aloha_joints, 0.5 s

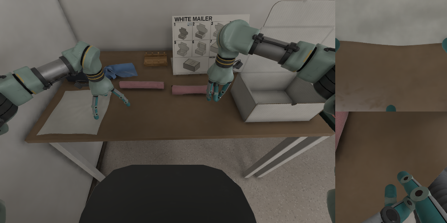R joints 91 35 -88 89 127 -112 -89, 549 -190 109, 0 0 -100, -100 0 0, 29, tips 0 34 130, 12 12 155, -15 8 155. L joints 79 42 -80 85 -133 110 37, 559 265 41, 0 -3 -100, 86 50 -2, 142, tips 0 82 147, 71 -41 147, -71 -41 147. Torso joints 307. Base. Head 0 50. Camera 104 0 537, 64 0 -77, 0 -100 0
[1.374, 0.725, -1.402, 1.477, -2.316, 1.914, 0.650, 1.00, 0.000, 0.082, 0.147, 0.071, -0.041, 0.147, -0.071, -0.041, 0.147, 1.582, 0.606, -1.534, 1.560, 2.218, -1.963, -1.547, 0.21, 0.000, 0.034, 0.130, 0.012, 0.012, 0.155, -0.015, 0.008, 0.155, 0.307, 0.000, 0.000, 0.000, 0.001, 0.873]

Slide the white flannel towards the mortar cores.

[1.374, 0.725, -1.402, 1.476, -2.316, 1.914, 0.649, 1.00, 0.000, 0.082, 0.147, 0.071, -0.041, 0.147, -0.071, -0.041, 0.147, 1.582, 0.606, -1.534, 1.560, 2.218, -1.963, -1.547, 0.63, 0.000, -0.045, 0.156, 0.057, 0.034, 0.153, -0.061, 0.035, 0.152, 0.307, 0.000, 0.000, 0.000, 0.001, 0.873]
